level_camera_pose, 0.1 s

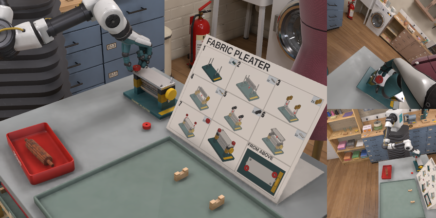R -91 668 1364, -1 100 -2, 74 1 67, 32, tips 15 23 124, 23 70 126, 6 71 126, -10 41 65, -22 39 59. Base. Camera 786, 0 52 85, 100 0 0
R477667591499600498574501567032t500500500i500500500m500500500r500500500l500500500 B500500500

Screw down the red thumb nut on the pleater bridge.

R477667591500600499539501592033t500500501r500499501l501500500
